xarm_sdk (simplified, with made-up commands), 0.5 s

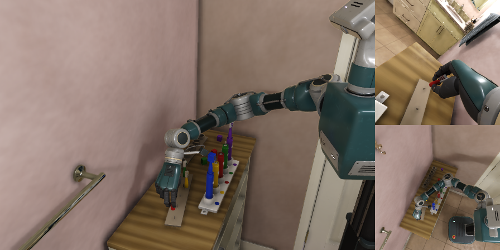R 558 -69 952, 0 0 -100, 24 97 0, 6, tips 15 36 124, 24 58 125, 6 55 125, -10 40 59, -21 40 54. Base. Camera 490 792 1703, 2 -89 -46, -100 -3 1
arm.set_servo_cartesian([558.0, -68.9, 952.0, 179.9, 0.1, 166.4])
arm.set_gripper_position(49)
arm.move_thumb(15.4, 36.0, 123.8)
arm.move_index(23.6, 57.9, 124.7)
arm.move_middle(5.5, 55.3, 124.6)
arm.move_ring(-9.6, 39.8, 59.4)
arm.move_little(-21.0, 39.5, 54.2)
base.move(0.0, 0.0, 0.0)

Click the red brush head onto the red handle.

arm.set_servo_cartesian([511.5, -128.3, 1062.1, 179.9, -0.3, 171.4])
arm.set_gripper_position(0)
arm.move_thumb(16.4, 53.2, 117.3)
arm.move_index(21.8, 48.4, 121.4)
arm.move_middle(5.6, 46.7, 120.7)
arm.move_ring(-10.1, 41.2, 56.7)
arm.move_little(-21.4, 41.4, 51.4)
base.move(-0.1, -0.1, 0.0)
